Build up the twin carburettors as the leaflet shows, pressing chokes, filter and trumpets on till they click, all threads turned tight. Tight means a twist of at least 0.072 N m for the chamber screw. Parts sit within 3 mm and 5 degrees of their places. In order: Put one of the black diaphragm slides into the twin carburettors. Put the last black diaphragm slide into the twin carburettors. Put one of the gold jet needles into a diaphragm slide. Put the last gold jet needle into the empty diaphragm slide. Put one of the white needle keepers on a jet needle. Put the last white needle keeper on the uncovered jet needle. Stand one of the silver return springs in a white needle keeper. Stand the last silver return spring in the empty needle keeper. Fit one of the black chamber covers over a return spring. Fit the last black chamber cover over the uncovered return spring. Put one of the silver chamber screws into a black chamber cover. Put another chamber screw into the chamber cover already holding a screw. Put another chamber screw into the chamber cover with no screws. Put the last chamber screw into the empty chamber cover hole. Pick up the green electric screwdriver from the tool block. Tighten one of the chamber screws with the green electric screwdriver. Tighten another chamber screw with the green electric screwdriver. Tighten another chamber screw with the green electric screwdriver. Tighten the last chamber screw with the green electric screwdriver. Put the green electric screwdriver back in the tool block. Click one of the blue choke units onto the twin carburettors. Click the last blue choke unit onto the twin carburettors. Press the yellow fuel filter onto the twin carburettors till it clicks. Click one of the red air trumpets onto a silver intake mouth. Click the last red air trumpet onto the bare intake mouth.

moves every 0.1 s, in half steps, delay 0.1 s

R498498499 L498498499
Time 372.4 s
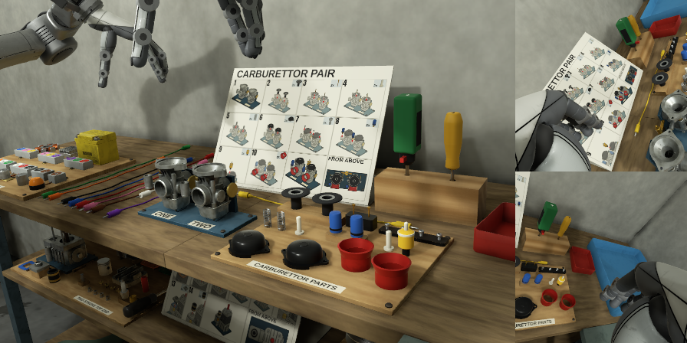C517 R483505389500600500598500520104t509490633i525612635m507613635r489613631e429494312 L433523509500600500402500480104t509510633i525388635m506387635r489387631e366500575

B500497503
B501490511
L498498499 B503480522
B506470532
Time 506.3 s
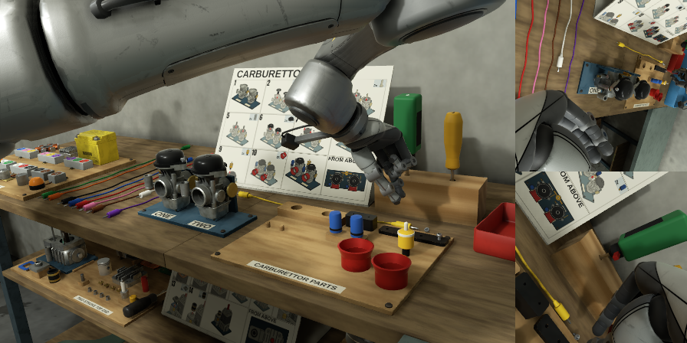C517 R556573440540590484552492585003t516537634i517564635m507547580r489543571e535491348 L397527521528482406453412503022t515469634i525431636m506430635r489430631e323526497

R550520467502468501500
R546518470500470502500i500501500
R541516473500474500500
R530512480500482500500
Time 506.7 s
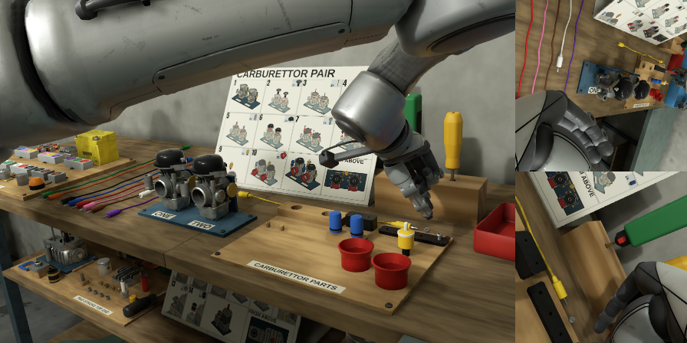C517 R566578435543590493532492594005t516536634i517565635m507547580r489543571e536493337 L397527521528482406453412503022t515469634i525431636m506430635r489430631e323526497

R518506487502488500500
R506502492
hold
R500498498
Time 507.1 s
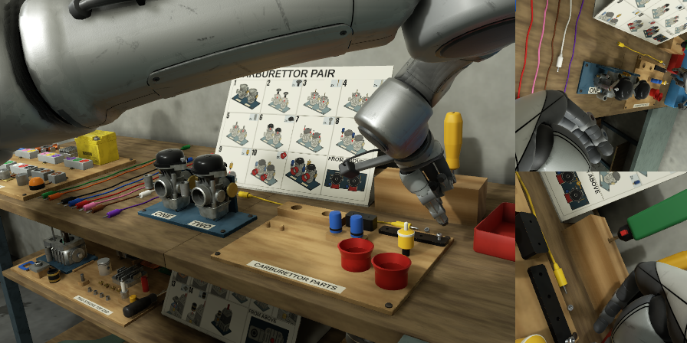C517 R568579433543590496527492596005t516535634i517566635m507547580r489543571e536493334 L397527521528482406453412503022t515469634i525431636m506430635r489430631e323526497

hold
R498504499
R496522499500500502500
R496536501
R498538500
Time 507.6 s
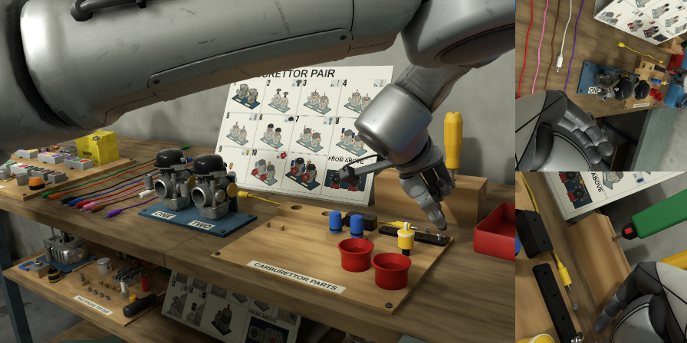C517 R568583433542591496527492596005t516535634i517566635m507547580r489543571e536495336 L397527521528482406453412503022t515469634i525431636m506430635r489430631e323526497

R498530499
hold
R499502496
hold
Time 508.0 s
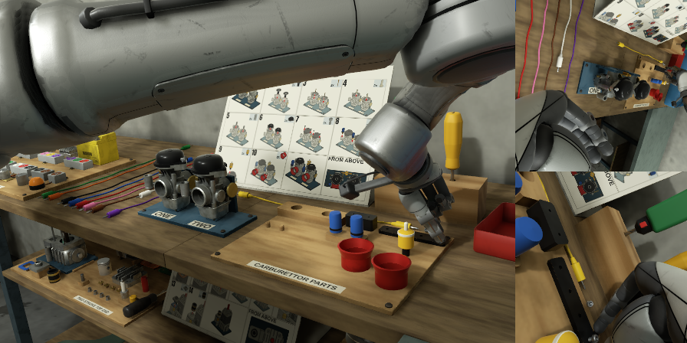C517 R568587434542591496527492596005t516535634i517566635m507547580r489543571e537498337 L398527521528482406453412503022t515469634i525431636m506430635r489430631e323526497

hold
Rt500501500i500498500
Rt500504500i500496500
hold
Rt500504500i500496500
Rt500499500i501496500
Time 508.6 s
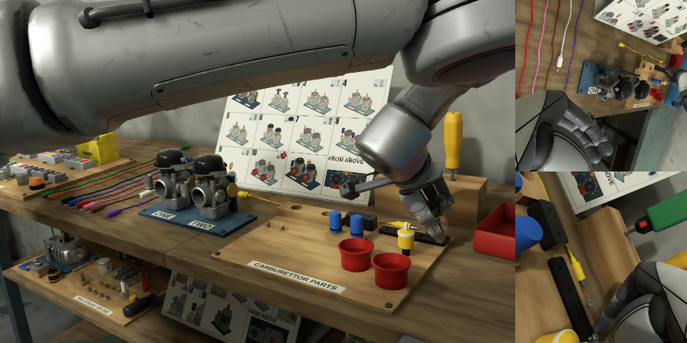C517 R568587433542591496527492596001t516538634i517562635m507547580r489543571e537498336 L397527521528482406453412503022t515469634i525431636m506430635r489430631e323526497

Ri501495500
Rt500503499i500498499
Rt501506499i500497499m500500497r500500497
Rt501507499
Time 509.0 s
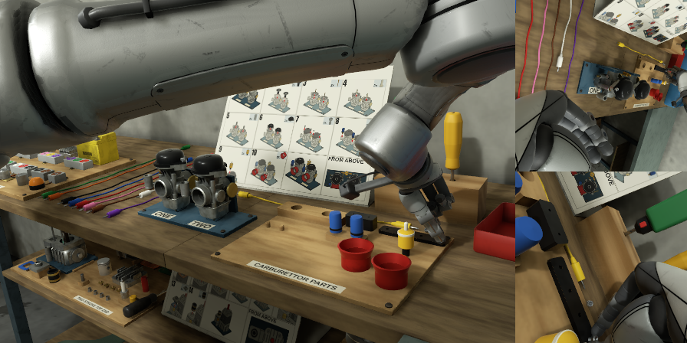C517 R568587433542591496527492596000t516537634i517560636m507547580r489543571e537498336 L397527521528482406453412503022t515469634i525431636m506430635r489430631e323526497

Rm500500496r500500497
Ri501496499m500500497r500501497
Rm500500497
Rr500501498
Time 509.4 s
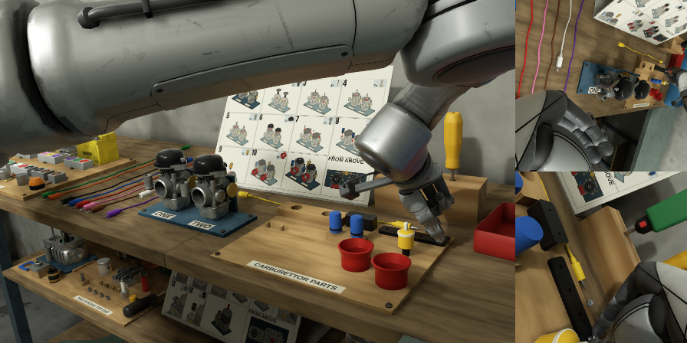C517 R568587433542591496527492596000t517539635i517561636m507547576r489544567e537498336 L397527521528482406453412503022t515469634i525431636m506430635r489430631e323526497

R498494500
R498484500
R496466501
R490444502498502500500
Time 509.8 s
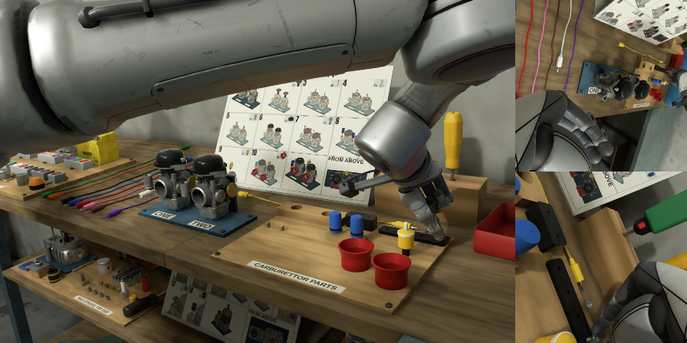C517 R568585434542591496527492596000t517539635i518560636m507547574r489545566e537496336 L398527521528482406453412503022t515469634i525431636m506430635r489430631e323526497

R474432511500504500500
R442442525500506500500
R418456537500508500500e495480545
R408466545498508500500e493482562
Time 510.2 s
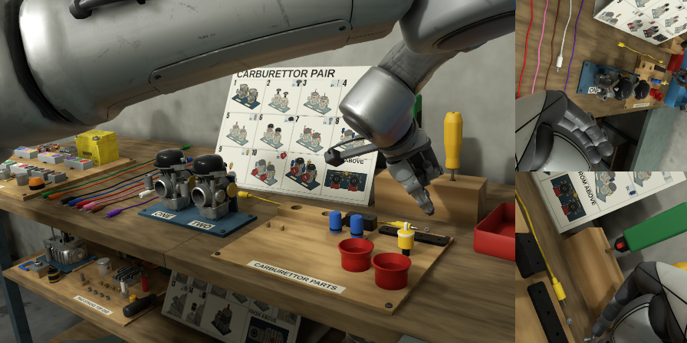C517 R559573438542591494530492595000t517539635i518560636m507547574r489545566e536490339 L397527521528482406453412503022t515469634i525431636m506430635r489430631e323526497

R406470546498508500500
R406470544500510498500
R406470544500510498500
R406470544500510500500
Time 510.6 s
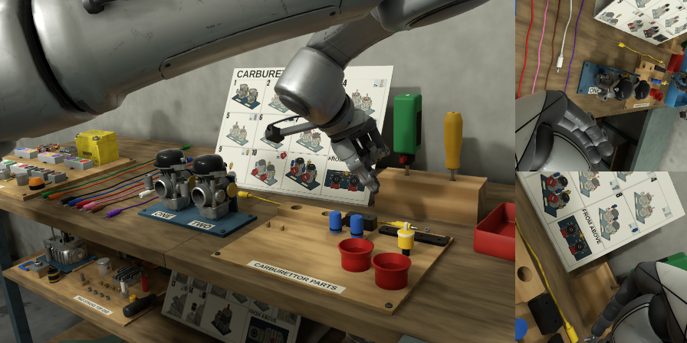C517 R539566448542590491537492593000t517539635i518560636m507547574r489545566e533487354 L397527521528482406453412503022t515469634i525431636m506430635r489430631e323526497

R404472544500508500500
R406472544500508500500
R406472544500510500500
R406470544500510500500
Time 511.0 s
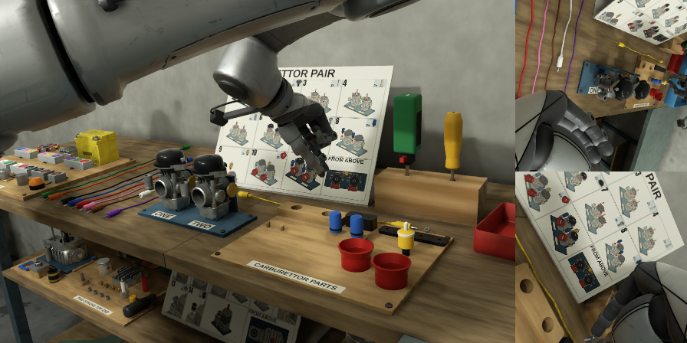C517 R519560458541590489543492590000t517539635i518560636m507547574r489545566e527485371 L397527521528482406453412503022t515469634i525431636m506430635r489430631e323526497

R408470543498508500500
R405472542498508500500
R405476542500510500500
R406482544500510500500
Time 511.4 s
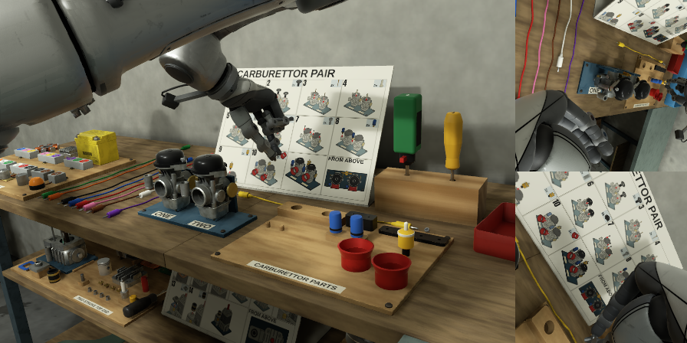C517 R498555468540590485549493587000t517539635i518560636m507547574r489545566e516482390 L397527521528482406453412503022t515469634i525431636m506430635r489430631e323526497

R406486544500508500500
R404490544502508500500
R406496544502508500500
R411504540500508500500
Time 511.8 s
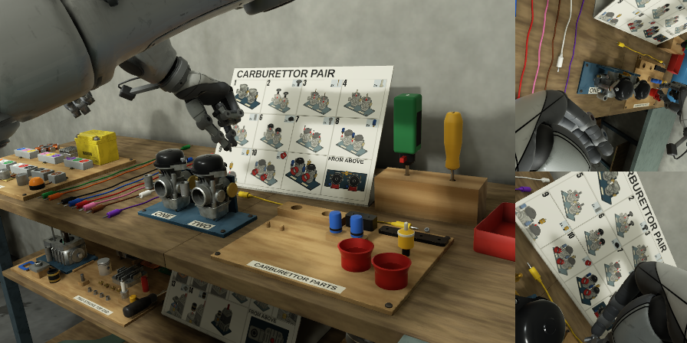C517 R480552477539590482554493584000t517539635i518560636m507547574r489545566e504482403 L397527521528482406453412503022t515469634i525431636m506430635r489430631e323526497

R424514533500506500500
R453526520500504500500
R479530507
R496520499
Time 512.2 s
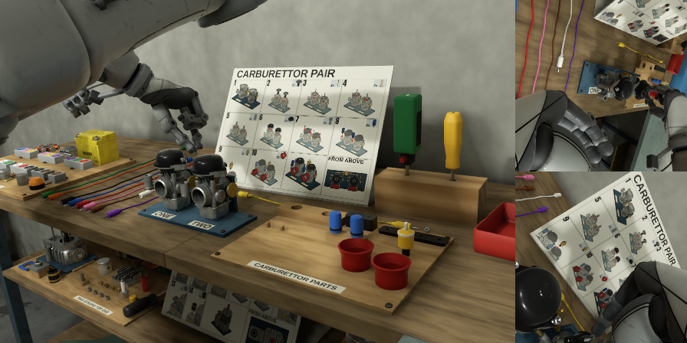C517 R464556485539590480559493581000t517539635i518560636m507547574r489545566e489486416 L397527521528482406453412503022t515469634i525431636m506430635r489430631e323526497

hold
hold
hold
R501500496
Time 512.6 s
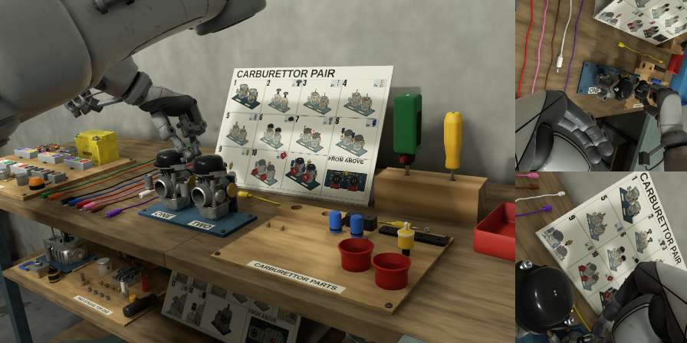C517 R464558485538590480558493581000t517539635i518560636m507547574r489545566e489487416 L397527521528482406453412503022t515469634i525431636m506430635r489430631e323526497

R502506493
R502508493
R501508496
hold
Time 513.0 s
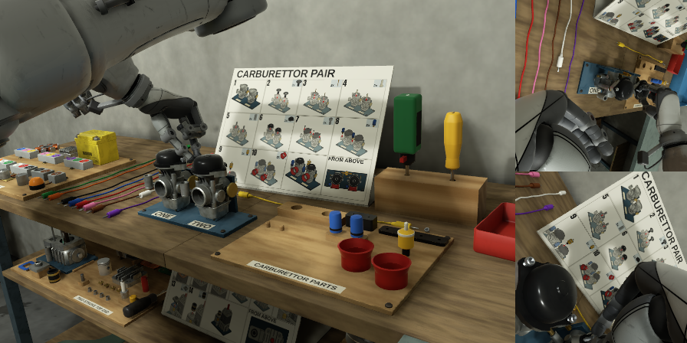C517 R464560484538590480558493581000t517539635i518560636m507547574r489545566e490488416 L397527521528482406453412503022t515469634i525431636m506430635r489430631e323526497

hold
hold
R501498496t501502499i500498499
R501500496t500501500i500499500
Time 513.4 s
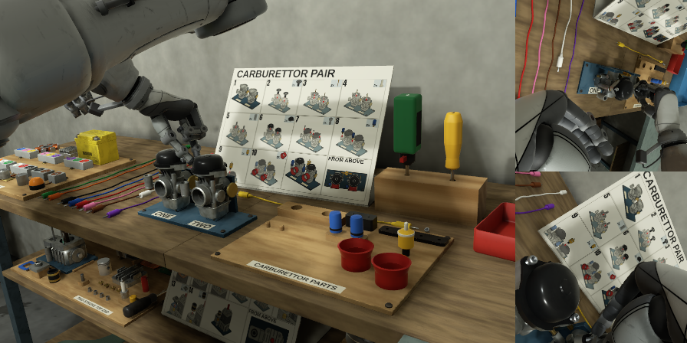C517 R464560484538590480558493581000t517539634i518561636m507547574r489545566e490488416 L397527521528482406453412503022t515469634i525431636m506430635r489430631e323526497

Rt500499500i500501500
R500500498t500499500
Rt500499500i500501500
Rt500499500i500502500
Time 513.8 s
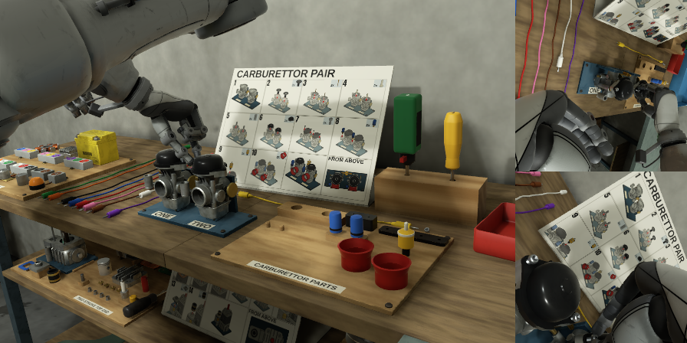C517 R464561484538590480558493581001t516537635i518562636m507547574r489545566e490488416 L397527521528482406453412503022t515469634i525431636m506430635r489430631e323526497

Rt499495500i499505500
Rt499496500m500500502r500499503
Rt500498500m500499504r500499504
Rr500499504
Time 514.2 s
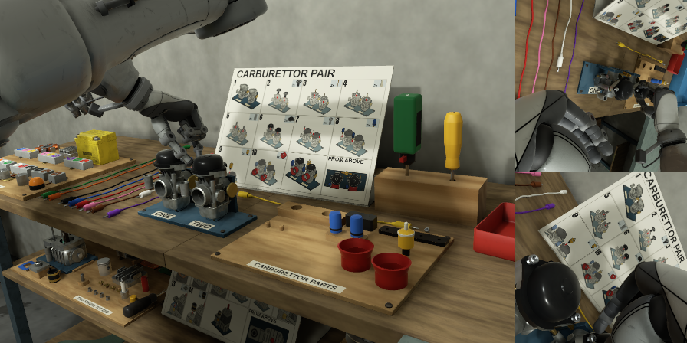C517 R464561484538590480558493581007t516534635i517566636m507547575r489544567e490488416 L397527521528482406453412503022t515469634i525431636m506430635r489430631e323526497

R501496496m500500502r500500503
R501484496m500500502
R499470496r500500501
R500466498
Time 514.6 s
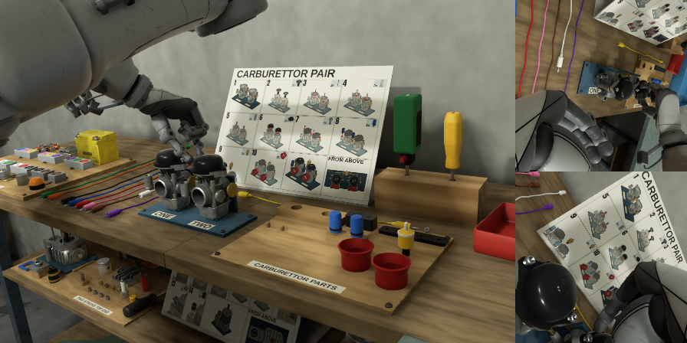C517 R464558484538590480558493581006t516534635i517567636m507547579r489544571e490486415 L397527521528482406453412503022t515469634i525431636m506430635r489430631e323526497

R499472496
R501484496
hold
hold
